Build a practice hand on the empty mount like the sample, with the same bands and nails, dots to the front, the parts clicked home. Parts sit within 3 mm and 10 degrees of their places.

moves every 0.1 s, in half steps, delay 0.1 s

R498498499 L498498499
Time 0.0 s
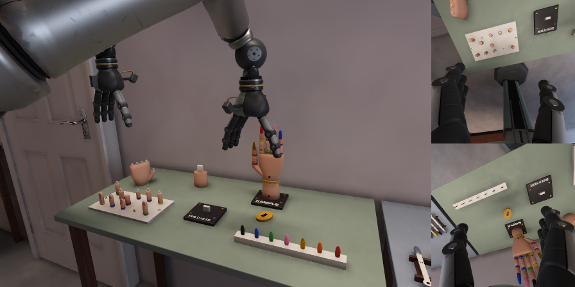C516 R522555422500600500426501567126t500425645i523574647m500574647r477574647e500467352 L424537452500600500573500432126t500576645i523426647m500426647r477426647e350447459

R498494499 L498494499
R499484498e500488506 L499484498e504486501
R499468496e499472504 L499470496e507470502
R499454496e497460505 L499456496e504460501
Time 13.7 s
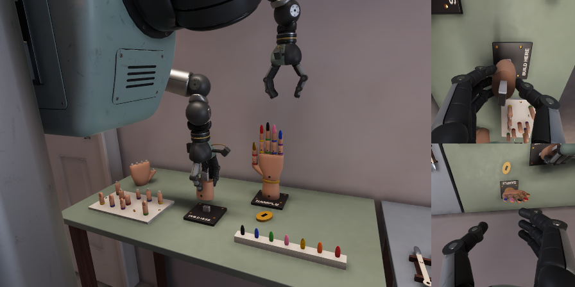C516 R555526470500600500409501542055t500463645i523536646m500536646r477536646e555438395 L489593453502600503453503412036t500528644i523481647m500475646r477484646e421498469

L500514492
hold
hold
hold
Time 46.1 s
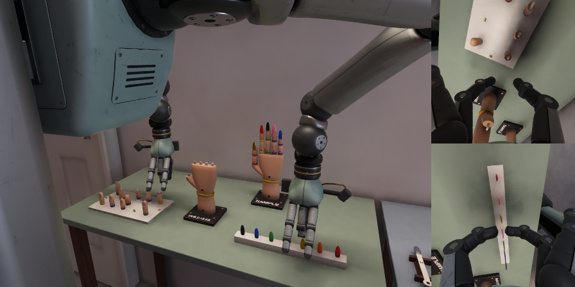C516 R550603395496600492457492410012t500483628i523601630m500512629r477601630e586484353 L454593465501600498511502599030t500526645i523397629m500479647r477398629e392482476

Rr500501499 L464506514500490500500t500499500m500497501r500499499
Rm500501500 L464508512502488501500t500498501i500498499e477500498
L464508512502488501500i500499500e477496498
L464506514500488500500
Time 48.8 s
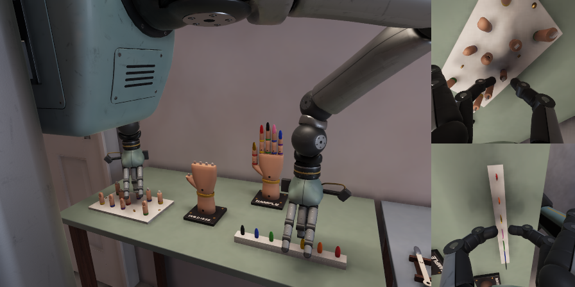C516 R550603395496600492457492410016t500482629i523603629m500516631r477603629e586484354 L425607479501600499482501598025t500522645i523398630m500479647r477397629e368486471

L498522499t500495500m500505500e511516501
L499512498502500499500t500495500m500505500e506510500
Lt500495500m500505500
Lt500495500m500505500
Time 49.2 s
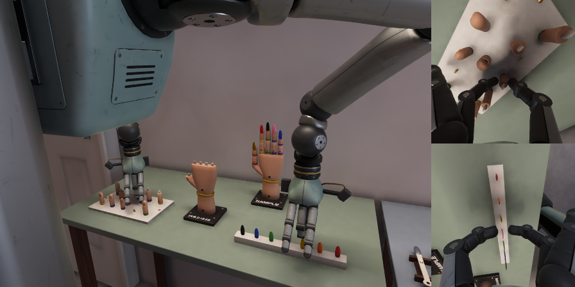C516 R550603395496600492457492410016t500482629i523603629m500516631r477603629e586484353 L425610479501600500482500598014t500517645i523398630m500485647r477397629e369488471

L498498499t500497500m500502500
Lt500486494i500501501m500521490r500503503
Lt500474485i500504503m500539474r500506505
Lt500465476i500507506m500549459r500506505
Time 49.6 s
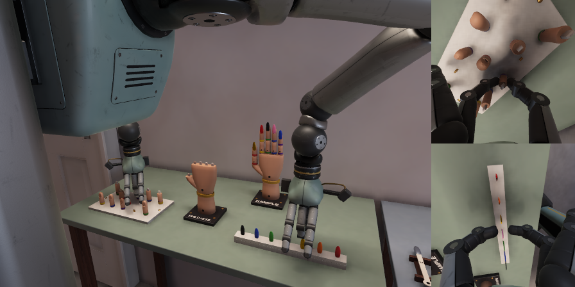C516 R550603395496600492457492410016t500482629i523603629m500516631r477603629e586484354 L425610479501600500482500598009t500514645i523399631m500487646r477400631e369488471

Lt500466477i500506505r500506505
Li500506505m500549460r500506505
Lt500468479i500507505r500507505
L499496498r500507505
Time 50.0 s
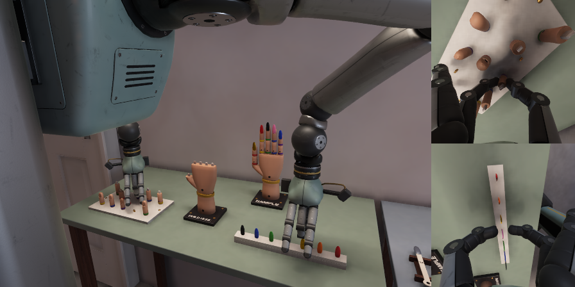C516 R550603395496600492457492410016t500482629i523603629m500516631r477603629e586484354 L425610479501600500482500598008t500512643i523407637m500487646r477407637e369488471

L499484498i500504503m500549459r500506504
L501468498i500504502r500506503
L511454493
L523442487r500504502
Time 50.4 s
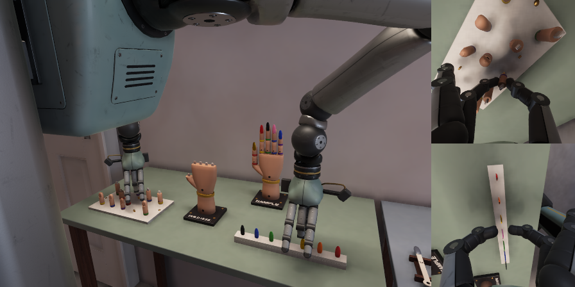C516 R550603396496600492457492410016t500482629i523603629m500516631r477603629e586484354 L425606478501600500482500598008t500512643i523412641m500487646r477414642e368486471

L545432481498500501500i500504502r500505503
L561428473i500506503r500506503
L570430468499498502500r500504502
Re499500504 L572434468i500504502e563468516
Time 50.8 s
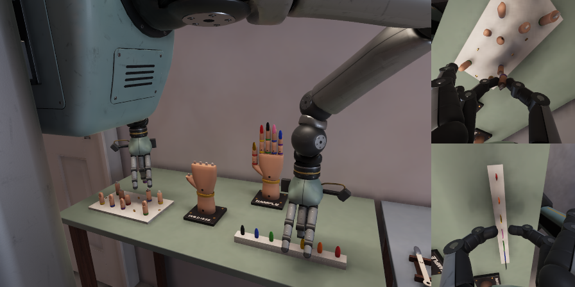C516 R550603395496600492457492410016t500482629i523603629m500516631r477603629e586484354 L436591474501600499482501598008t500512643i523418643m500487646r477420644e371480473

L574438467498500501500i500504502r500502500e566466513
R498498499 L576440467496500501500
L577442464496498501500
L579444464
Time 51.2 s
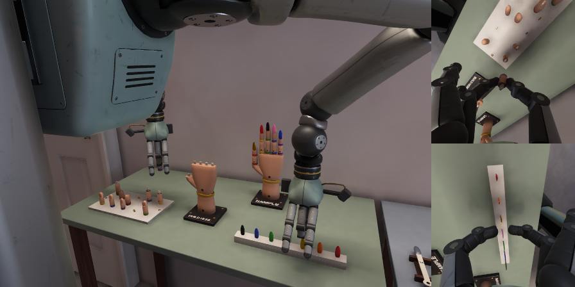C516 R550603395496600492457492410016t500482629i523603629m500516631r477603629e586484354 L455576465500600498481502598008t500512643i523422645m500487646r477423645e389472476

L579446464498498499500e582462496
L580448466e587450491
L582450465496500501500e582462490
L583452463496498501500e586462482
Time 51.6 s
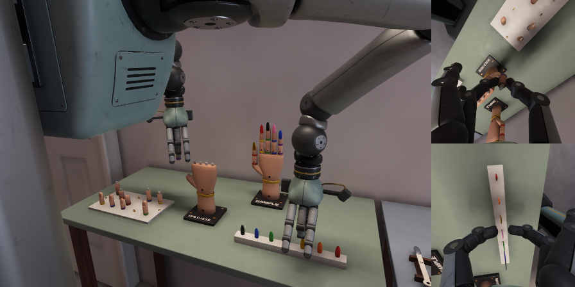C516 R550603395496600493457492410016t500482629i523603629m500516631r477603629e586484354 L473564457499600496480504598008t500512643i523422645m500487646r477423645e407464474

L584460460e587460476
L583466463e582474473
L574482467498500499500e574490473
L559500473e559506480
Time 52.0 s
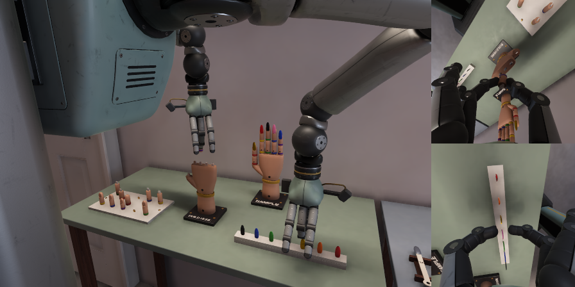C516 R550603395496600492457492410016t500482629i523603629m500516631r477603629e586484354 L489558450499600494480505598008t500512643i523422645m500487646r477423645e421458470

L531516485
L509526493
L498518499
hold
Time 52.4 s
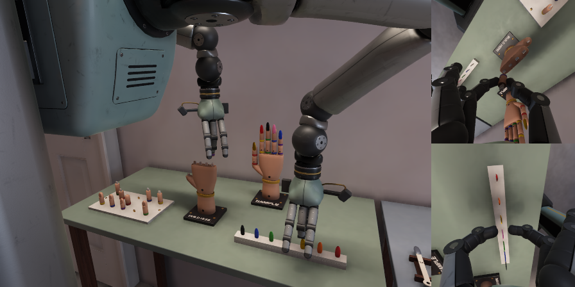C516 R550603395496600492457492410016t500482629i523603629m500516631r477603629e586484354 L496562447499600494479506598008t500512643i523422645m500487646r477423645e430460467

L498498499
hold
hold
hold
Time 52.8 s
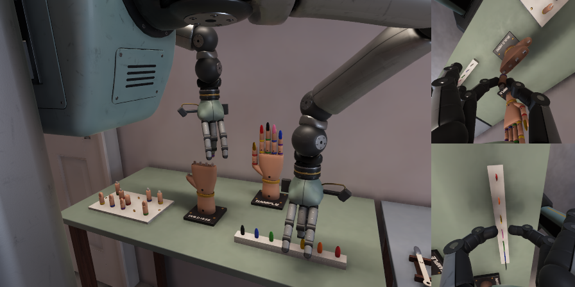C516 R550603395496600492457492410016t500482629i523603629m500516631r477603629e586484354 L496562447499600494480506598008t500512643i523422645m500487646r477423645e430461467

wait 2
L496504499
L496512499499498498500
L496520501497498497500
L496524501497498497500
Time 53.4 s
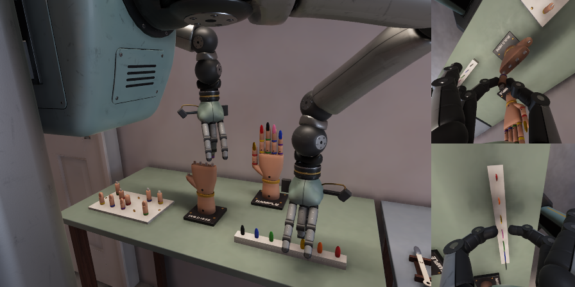C516 R550603395496600492457492410016t500482629i523603629m500516631r477603629e586484354 L496564447500600493479507597008t500512643i523422645m500487646r477423645e429463468

L496520501t500468480m500550458
L498514499
L498506499
hold
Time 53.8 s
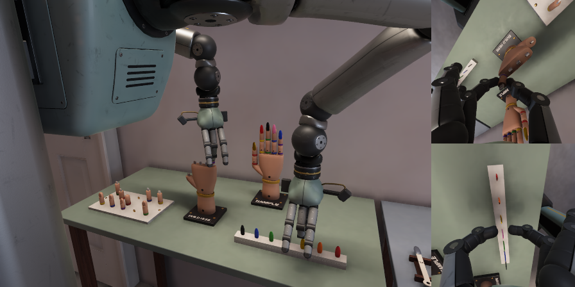C516 R550603395496600492457492410016t500482629i523603629m500516631r477603629e586484354 L496568447501600492478508597008t500512643i523422645m500487646r477423645e429465468

hold
L496504499
L498508499
L498514499
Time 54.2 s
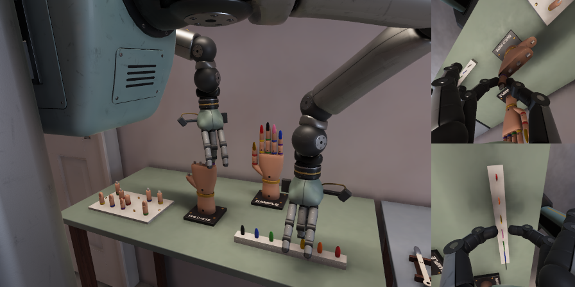C516 R550603395496600492457492410016t500482629i523603629m500516631r477603629e586484354 L496569447501600492478508597008t500512643i523422645m500487646r477423645e429466468

L498518499
L496522499
L496524499t500467478m500549460
L496524499
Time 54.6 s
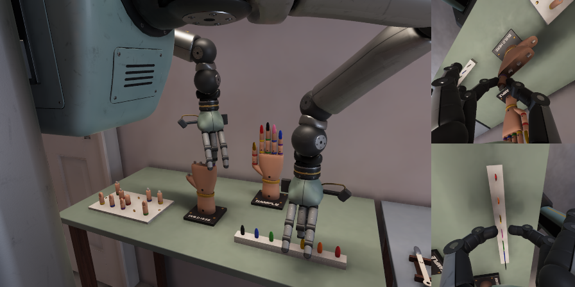C516 R550603395496600493457492410016t500482629i523603629m500516631r477603629e586484354 L496570447502600492478508597007t500512643i523422645m500487646r477423645e429467468

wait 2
Lt500469480m500550461
L495520497
L495512497
L495504497
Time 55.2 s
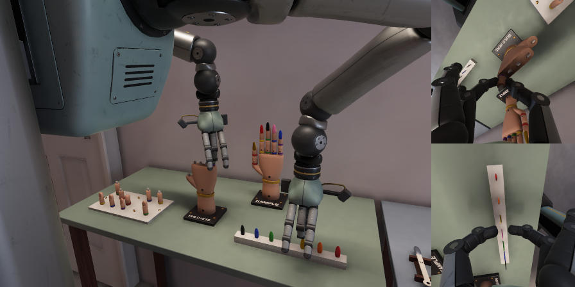C516 R550603395496600493457492410016t500482629i523603629m500516631r477603629e586484354 L496570447502600492478508597007t500511642i523422645m500486645r477423645e429467468

L495498497
L495494497
L497494497
hold
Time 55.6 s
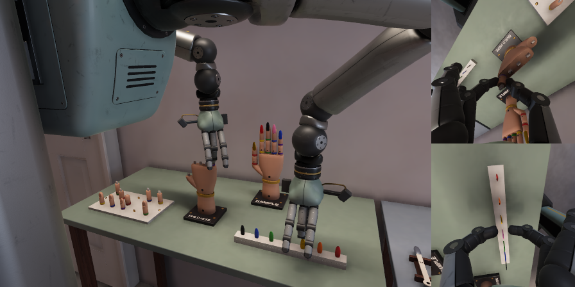C516 R550603395496600492457492410016t500482629i523603629m500516631r477603629e586484354 L496570447501600492478508597008t500512643i523422645m500487646r477423645e429467468

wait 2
Lt500482491m500529485
Lt500499500m500501500
Lt500501500m500501500
Lt500499499m500501499
Lm500502499
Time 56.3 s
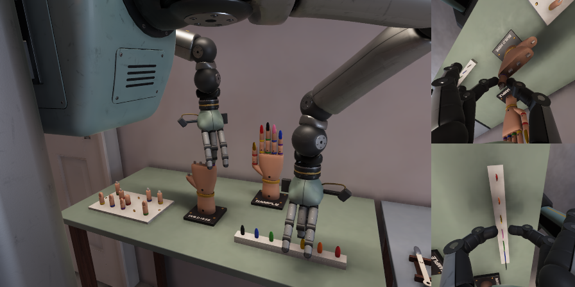C516 R550603395496600492457492410016t500482629i523603629m500516631r477603629e586484354 L496569447501600492478508597013t500515644i523422645m500485647r477423645e429466468

Lt500498499i500498499r500498499
Li500497499r500497499
L496486499t500502499m500498499r500497499
L494464500t500507500i500491495m500494500r500491496
L483444505t500509500i500488493m500492499r500487493e482458501
L463430515500502500500t500507501i500487492m500495500r500486492e458450507
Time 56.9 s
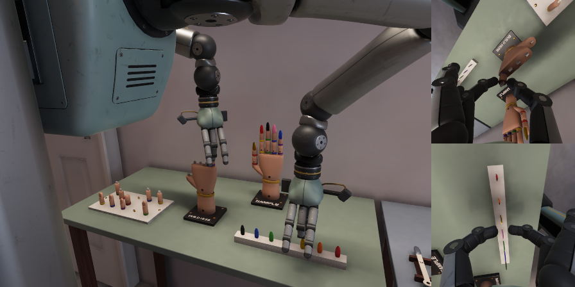C516 R550603395496600492457492410016t500482629i523603629m500516631r477603629e586484354 L496566447501600492478508597017t500517644i523418643m500483646r477418643e428464469

L438446523500508500500i500489492r500487491e441460512
L416482534502518499500i500492494m500500501r500491492e426484518
L408520536502524501500e430500517
L412542533502528501500r500496496
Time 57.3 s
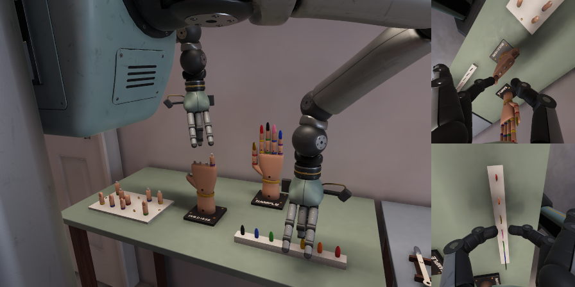C516 R550603395496600493457492410016t500482629i523603629m500516631r477603629e586484354 L484556453501600493485507599028t500523644i523404635m500478646r477402633e415456471

L417552531504530501500i500496496r500498498
L421558530504530499500i500496496
L425562529504528499500
L423566530504528499500i500498498r500497498
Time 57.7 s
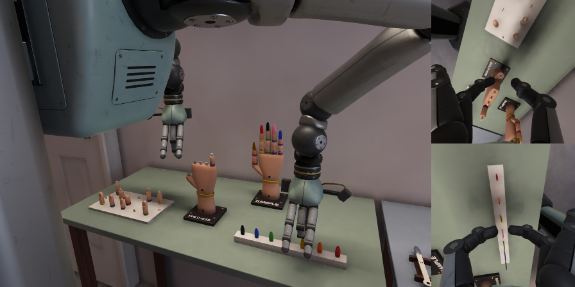C516 R550603395496600492457492410016t500482629i523603629m500516631r477603629e586484354 L464569461500600496510504599028t500523644i523401633m500478647r477404634e398462475

L424568527504530499500
L426570527504530499500r500496497
L431570527504528499500i500495496r500495496e446552500
Re500496506 L433572527504526499500e434570495
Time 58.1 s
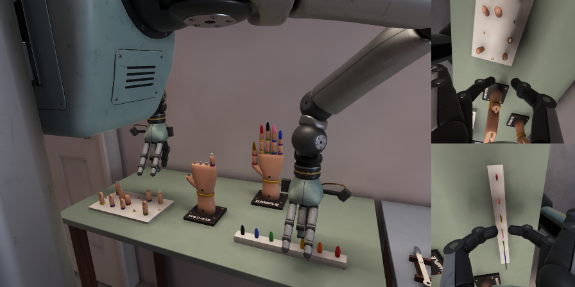C516 R550603395496600492457492410016t500482629i523603629m500516631r477603629e586484354 L450582467500600498529502596028t500523644i523403634m500478647r477401632e390467476

L437566521502520499500i500496496e444558493
Re500506500 L452550515502512499500i500497497e462540492
L472530510i500497497e476526494
L490510503
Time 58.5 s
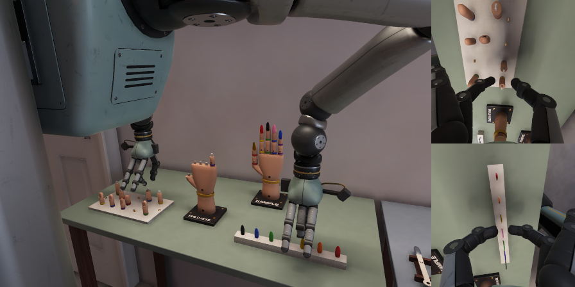C516 R550603396496600492457492410016t500482629i523603629m500516631r477603629e586484354 L437596473500600500543500590028t500523644i523401632m500478647r477397629e378479475

hold
L499498498
Li500496496
hold
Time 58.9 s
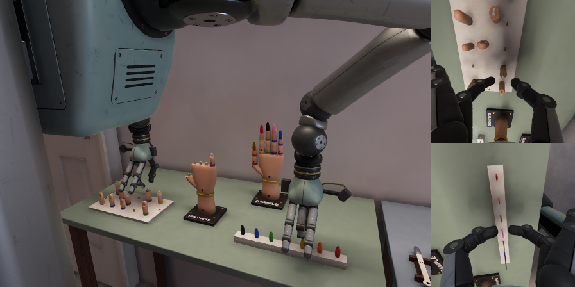C516 R550603395496600492457492410016t500482629i523603629m500516631r477603629e586485354 L436598473500600500543500590028t500523644i523400632m500478647r477397629e376481474

hold
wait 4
L501500498
hold
hold
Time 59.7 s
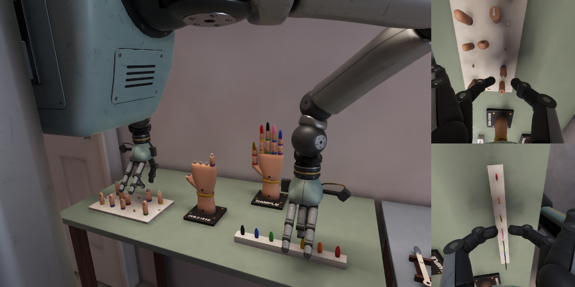C516 R550603395496600492457492410016t500482629i523603629m500516631r477603629e586484354 L436598473500600500543500590028t500523644i523400632m500478647r477397629e376481474

hold
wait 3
L498508499
L498518499500502500500
L498530499
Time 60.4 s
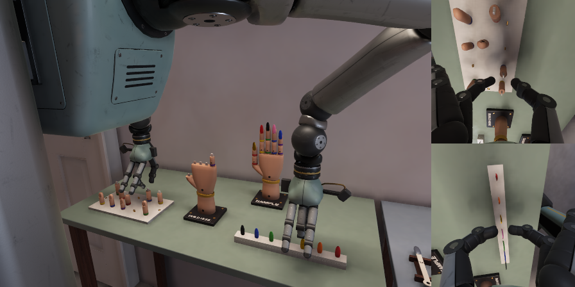C516 R550603395496600492457492410016t500482629i523603629m500516631r477603629e586484354 L436599473500600500543500590028t500523644i523400632m500478647r477397629e377481474

L500536500t500499501i500497498m500502500
L499532498t500496501m500505500
L498522499t500496500m500505500
Lt500495500m500505500
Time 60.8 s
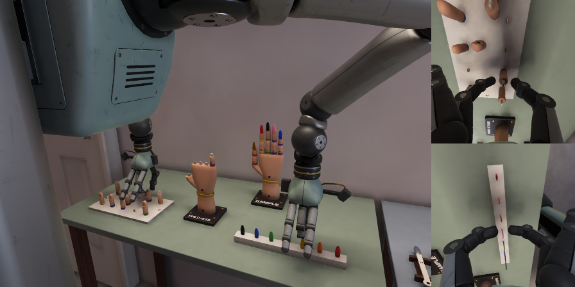C516 R550603396496600492457492410016t500482629i523603629m500516631r477603629e586484354 L436606473500600500544500590023t500522645i523398630m500481647r477397629e379487474

Lt500495500m500505500
L499498498t500495500m500505500
Lt500495500m500505500
Lt500493498i500501501m500511496r500501501
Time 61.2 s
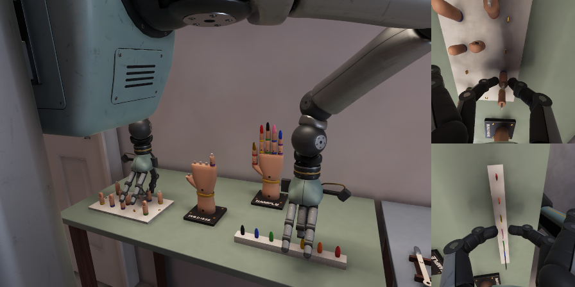C516 R550603395496600492457492410016t500482629i523603629m500516631r477603629e586484353 L436607473500600500544500590014t500517645i523398629m500485647r477397629e379487474

Lt500480490i500505504m500531482r500504503
Lt500468480i500506505m500546465r500506505
Lt500465477i500506505m500548460r500506505
Li500506505m500549460r500506505
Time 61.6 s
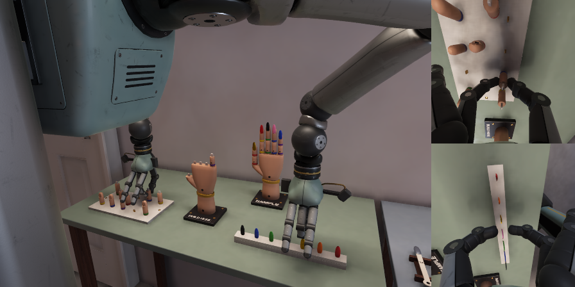C516 R550603395496600492457492410016t500482629i523603629m500516631r477603629e586484354 L436607473500600500544500590010t500514644i523402633m500487646r477402633e379487474

Lt500471483i500506505m500545467r500506505
L498496499t500476488i500507505m500539475r500507505
L498484499t500482491i500507504m500532482r500507505
L501470498t500485494i500506504m500527486r500506504
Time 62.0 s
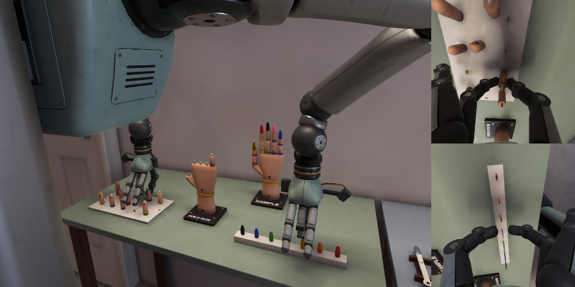C516 R550603395496600492457492410016t500482629i523603629m500516631r477603629e586484354 L436607473500600500544500590010t500514644i523410639m500487646r477409639e378486474

L509454495i500506503
L518442491t500484493i500505503r500501500
L537428484e519460507
L550424478i500503501r500501500e536458509
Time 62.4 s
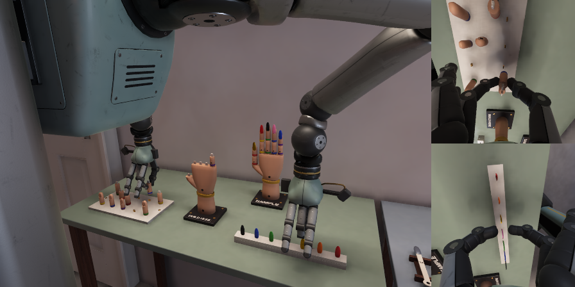C516 R550603395496600492457492410016t500482629i523603629m500516631r477603629e586485353 L439596472500600500544500590011t500515644i523417643m500487646r477414642e379480475

L559424473498500501500i500501500r500504502e546460508
L563426472i500501500r500505503
L565430472i500503501r500505502
L566434469498502501500
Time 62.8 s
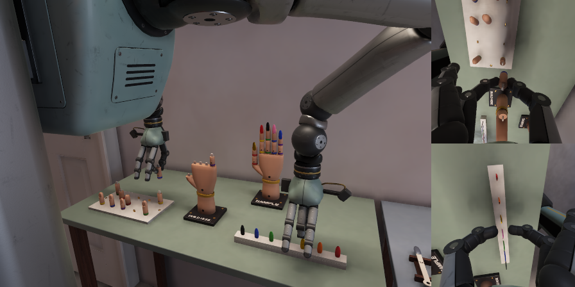C516 R550603395496600492457492410016t500482629i523603629m500516631r477603629e586484354 L452580466500600500544500590010t500515644i523419644m500487646r477417643e390471476

L571434470i500503501r500502501
L571438470r500503501
L572440468e575448487
L573442465e578442483
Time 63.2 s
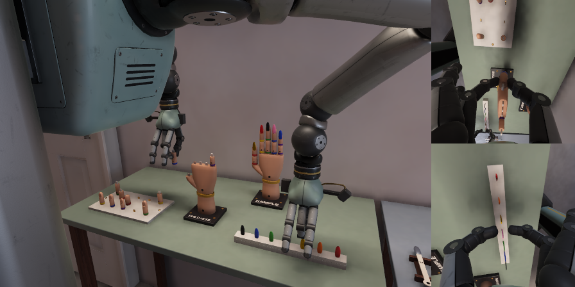C516 R550603395496600492457492410016t500482629i523603629m500516631r477603629e586485354 L468566459500600499545501589010t500515644i523422645m500487646r477421645e405463475

L578446466e579456478
L576456467498502501500
L567476471
L554496477
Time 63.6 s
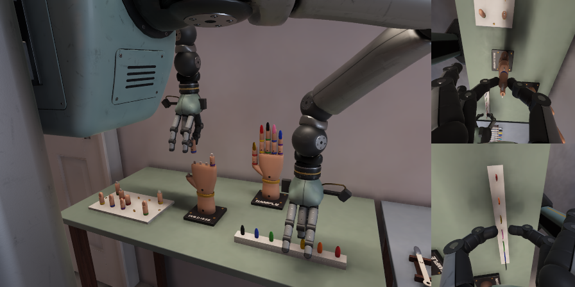C516 R550603395496600492457492410016t500482629i523603629m500516631r477603629e586485353 L483556452499600498546502589010t500515644i523423645m500487646r477423645e417456471

L529516486
L509524493
L498516499
L496504499
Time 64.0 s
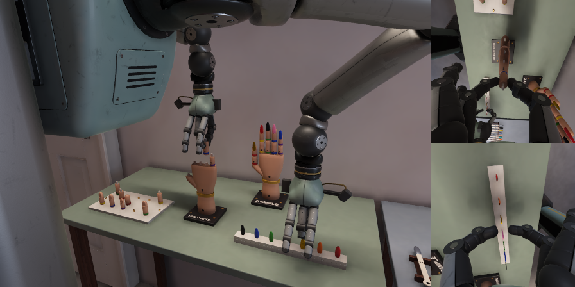C516 R550603395496600492457492410016t500482629i523603629m500516631r477603629e586485354 L491559449499600498546502589010t500515644i523423645m500487646r477423645e426459469

hold
hold
hold
hold
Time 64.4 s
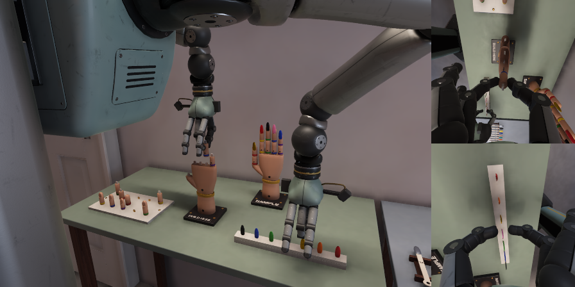C516 R550603395496600492457492410016t500482629i523603629m500516631r477603629e586485354 L491559449499600498546502589010t500515644i523423645m500487646r477423645e426459469

hold
hold
L496498499
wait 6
L496506499
L496512499498502501500
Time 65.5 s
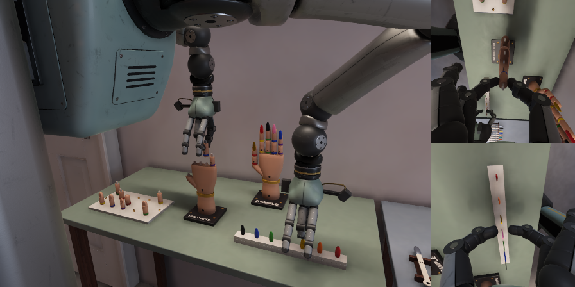C516 R550603395496600492457492410016t500482629i523603629m500516631r477603629e586485354 L491559449499600498546502589010t500515644i523423645m500487646r477423645e425459469

L498518501
L498522501499502502500
L496522499499502502500
L497514497
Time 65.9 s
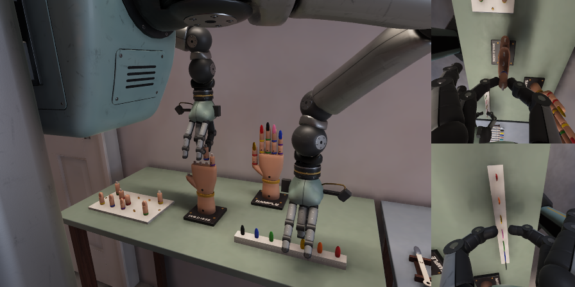C516 R550603395496600492457492410016t500482629i523603629m500516631r477603629e586485354 L491563449498600497547504588010t500515644i523423645m500487646r477423645e427461469

L497506497
hold
hold
hold
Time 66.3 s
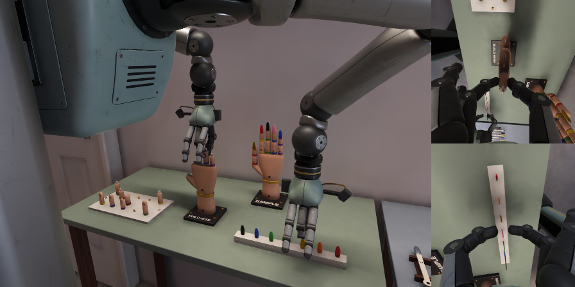C516 R550603395496600492457492410016t500482629i523603629m500516631r477603629e586485354 L491565449498600496547504588010t500515644i523423645m500487646r477423645e427463469

L498502501
L498508501
L496514499
L496518499
